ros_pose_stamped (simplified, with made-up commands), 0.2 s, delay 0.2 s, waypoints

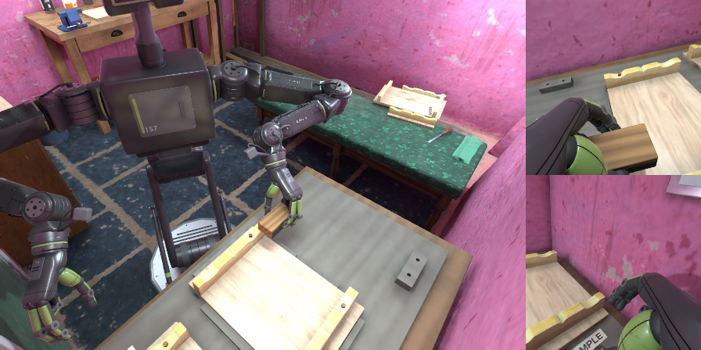R 563 -243 178, 41 30 -86, 84 -50 23, 56, tips 15 11 124, 23 82 125, 7 82 126, -10 40 66, -22 39 60. L 430 226 136, 26 -37 -89, -80 -59 1, 44, tips 11 -15 124, 24 -73 125, 6 -76 125, -10 -43 56, -22 -42 51. Base. Camera 910 17 797, -68 24 -69, 32 95 1
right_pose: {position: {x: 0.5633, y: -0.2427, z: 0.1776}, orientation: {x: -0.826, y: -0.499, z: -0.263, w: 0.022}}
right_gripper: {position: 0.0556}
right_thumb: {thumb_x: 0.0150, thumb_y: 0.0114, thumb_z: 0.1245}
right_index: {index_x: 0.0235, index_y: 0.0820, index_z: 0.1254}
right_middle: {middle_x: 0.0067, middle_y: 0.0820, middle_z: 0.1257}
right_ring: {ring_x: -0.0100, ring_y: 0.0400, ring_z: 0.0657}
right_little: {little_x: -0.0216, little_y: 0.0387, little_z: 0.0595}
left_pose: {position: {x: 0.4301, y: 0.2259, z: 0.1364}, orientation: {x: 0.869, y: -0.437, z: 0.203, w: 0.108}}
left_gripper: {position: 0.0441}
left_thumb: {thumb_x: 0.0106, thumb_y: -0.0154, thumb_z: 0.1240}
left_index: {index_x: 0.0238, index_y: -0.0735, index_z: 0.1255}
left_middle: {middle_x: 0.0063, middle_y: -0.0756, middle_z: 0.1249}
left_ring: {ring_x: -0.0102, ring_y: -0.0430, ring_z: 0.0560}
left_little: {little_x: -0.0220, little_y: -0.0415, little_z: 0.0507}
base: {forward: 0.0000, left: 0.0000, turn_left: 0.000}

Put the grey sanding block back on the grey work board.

right_pose: {position: {x: 0.5624, y: -0.2422, z: 0.1780}, orientation: {x: -0.824, y: -0.502, z: -0.263, w: 0.019}}
right_gripper: {position: 0.0560}
right_thumb: {thumb_x: 0.0152, thumb_y: 0.0112, thumb_z: 0.1245}
right_index: {index_x: 0.0236, index_y: 0.0824, index_z: 0.1256}
right_middle: {middle_x: 0.0067, middle_y: 0.0819, middle_z: 0.1258}
right_ring: {ring_x: -0.0100, ring_y: 0.0400, ring_z: 0.0659}
right_little: {little_x: -0.0216, little_y: 0.0392, little_z: 0.0597}
left_pose: {position: {x: 0.4393, y: 0.2451, z: 0.1291}, orientation: {x: 0.868, y: -0.439, z: 0.203, w: 0.109}}
left_gripper: {position: 0.0290}
left_thumb: {thumb_x: 0.0143, thumb_y: -0.0446, thumb_z: 0.1171}
left_index: {index_x: 0.0218, index_y: -0.0589, index_z: 0.1221}
left_middle: {middle_x: 0.0056, middle_y: -0.0617, middle_z: 0.1202}
left_ring: {ring_x: -0.0106, ring_y: -0.0424, ring_z: 0.0558}
left_little: {little_x: -0.0217, little_y: -0.0415, little_z: 0.0506}
base: {forward: 0.0001, left: -0.0001, turn_left: -0.001}
